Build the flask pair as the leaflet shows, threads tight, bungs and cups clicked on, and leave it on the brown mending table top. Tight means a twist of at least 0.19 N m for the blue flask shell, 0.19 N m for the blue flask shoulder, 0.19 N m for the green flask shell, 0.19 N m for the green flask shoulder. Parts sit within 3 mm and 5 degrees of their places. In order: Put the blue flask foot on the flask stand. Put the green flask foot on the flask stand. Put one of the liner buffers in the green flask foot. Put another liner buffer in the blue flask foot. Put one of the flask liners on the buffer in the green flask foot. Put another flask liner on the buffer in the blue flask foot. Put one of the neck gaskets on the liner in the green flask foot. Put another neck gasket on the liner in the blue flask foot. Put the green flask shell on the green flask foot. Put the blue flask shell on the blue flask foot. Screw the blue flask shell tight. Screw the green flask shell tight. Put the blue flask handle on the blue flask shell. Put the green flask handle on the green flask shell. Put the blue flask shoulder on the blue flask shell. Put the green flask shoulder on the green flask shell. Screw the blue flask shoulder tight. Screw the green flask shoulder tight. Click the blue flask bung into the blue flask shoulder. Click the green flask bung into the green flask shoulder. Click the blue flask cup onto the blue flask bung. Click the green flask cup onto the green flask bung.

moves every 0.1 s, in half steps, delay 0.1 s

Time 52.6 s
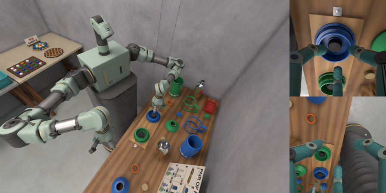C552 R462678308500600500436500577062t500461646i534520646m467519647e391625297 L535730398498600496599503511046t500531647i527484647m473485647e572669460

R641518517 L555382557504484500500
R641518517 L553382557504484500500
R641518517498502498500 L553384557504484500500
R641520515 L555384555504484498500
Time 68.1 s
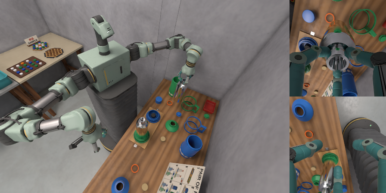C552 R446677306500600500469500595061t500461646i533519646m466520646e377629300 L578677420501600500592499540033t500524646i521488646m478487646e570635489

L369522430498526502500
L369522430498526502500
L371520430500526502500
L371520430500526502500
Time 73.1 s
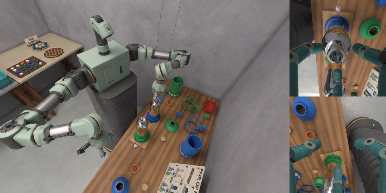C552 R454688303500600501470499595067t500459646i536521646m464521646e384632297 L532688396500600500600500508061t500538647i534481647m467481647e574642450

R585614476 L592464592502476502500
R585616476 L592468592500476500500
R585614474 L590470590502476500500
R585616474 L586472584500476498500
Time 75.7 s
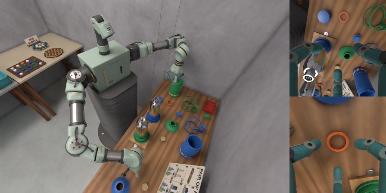C552 R494747291500600500470500595067t500459646i536521646m464521646e427665297 L562676423499600500594501535061t500539647i534481647m466481647e570636491

R498552498
R498552500
R496544502
R496530502
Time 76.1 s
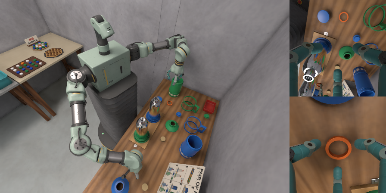C552 R494755290500600500470500595067t500459646i536521646m464521646e429670299 L562676423499600500594501535061t500539647i534481647m466481647e570636491

R498514502
hold
Ri500500501
hold
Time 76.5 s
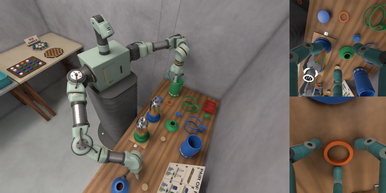C552 R494759290500600500470500595067t500459646i536521646m465521646e430672300 L561676424499600500594501535061t500539647i534481647m466481647e570636491

Rm498500501
R496502500t500504501i496498501m503498501
R496498500m504497500
Rt500504500m504497500
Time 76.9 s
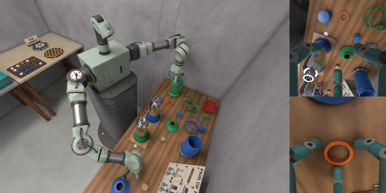C552 R494759290500600500470500595066t500459646i536521646m465521646e430672300 L562676424499600500594501535061t500539647i534481647m466481647e570636491

Rt500505500i495498500m504497500
Rt500505500i495497500m504498500
Rm503498500
Ri495497500
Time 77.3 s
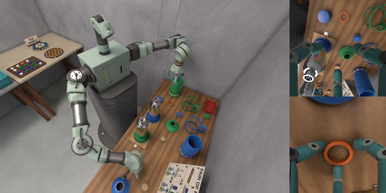C552 R494759290500600500470500595056t500466647i534520647m470517647e430672300 L562676423499600500594501535061t500539647i534481647m466481647e570636491

Rt500502499i497498499m502499499
Rm502499499
Ri498499499
Rt500502500
Rm501499500
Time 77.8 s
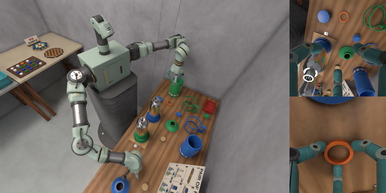C552 R494759290500600500470500595050t500468646i530518646m472516646e430672300 L562676423499600500594501535061t500539647i534481647m466481647e570636491

R498482504
R500454510e496470490
R501420522m502499500e493452484
R504394540e495438482
R507382556e497432484
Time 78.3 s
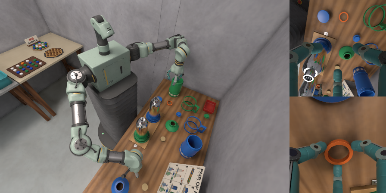C552 R494754291500600500470500595049t500469646i530518646m472516646e429668299 L562676423499600500594501535061t500539647i534481647m466481647e570636491

R509376566
R511378573
R511376573
R511378573
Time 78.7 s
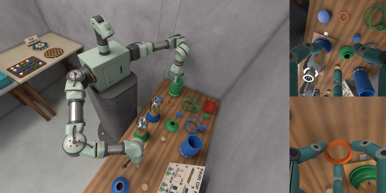C552 R496734301500600500470500595049t500469646i530518646m473516646e427657296 L561676424499600500594501535061t500539647i534481647m466481647e570636491

R511376573
R510378575
R510378575i498499500
R508378574
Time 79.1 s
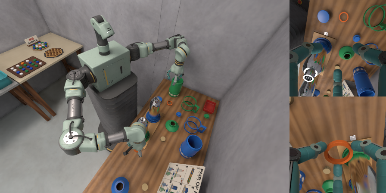C552 R498714313500600500470500595049t500469646i530518646m473516646e430646296 L562676423499600500594501535061t500539647i534481647m466481647e570636491

R510378575
R510384583t500501500i499499500
R514396591
R515420605
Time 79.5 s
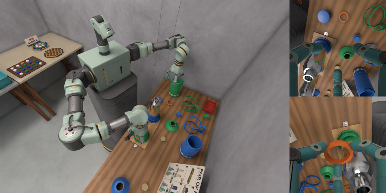C552 R500695325500600500470500596048t500469646i529517646m473516646e435634298 L562676424499600500594501535061t500539647i534481647m466481647e570636491

R517450615i500499500
R515486607i500499500m501500500
R510518583i500501500m500501500
R506530550i500501500m500499500
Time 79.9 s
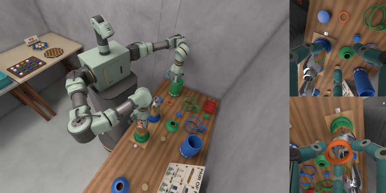C552 R503685343500600500470500595048t500469646i530517646m473516646e445628303 L562676424499600500594501535061t500539647i534481647m466481647e570636491

R501524522t500499500m500499500
Rt500499500
R496502502
Rt500501500i499499500
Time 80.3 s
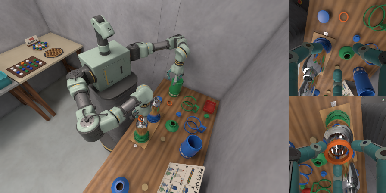C552 R504689349500600500470500595049t500469646i530518647m472516646e450632304 L562676423499600500594501535061t500539647i534481647m466481647e570636491

Rt500502500m501499500
Ri498499500m502499500
hold
Rm501499500
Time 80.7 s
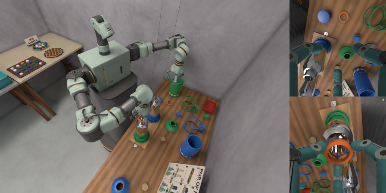C552 R504689349500600500470500595049t500469647i530517647m473516647e450632304 L562676424499600500594501535061t500539647i534481647m466481647e570636491

R498500498500500498500i499499500
R500504500
R500508500m501500500
R498512500
R498514500i499500500
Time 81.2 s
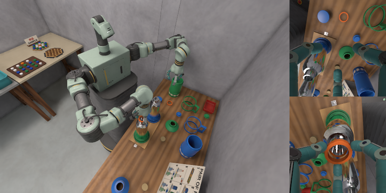C552 R505690349501600500470500595048t500469647i530517647m473516647e450632304 L562676424499600500594501535061t500539647i534481647m466481647e570636491

R496518500
R496522500
R496528500
R496530500
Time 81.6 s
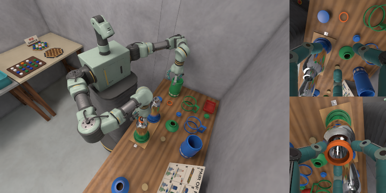C552 R505693349501600500470500595049t500469647i530518647m473516647e450634304 L562676424499600500594501535061t500539647i534481647m466481647e570636491

R496526500
hold
Rt500499500i499499500
hold
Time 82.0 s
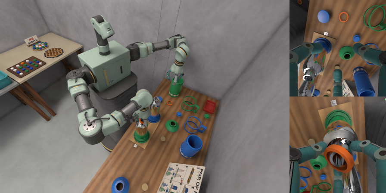C552 R505698349501600500470500595048t500470647i529517647m473516647e450637304 L562676423499600500594501535061t500539647i534481647m466481647e570636491

hold
Rt500498500i501500500m499500500
Rt500495500i504502500m495502500
Rt500491500i507504500m492504500
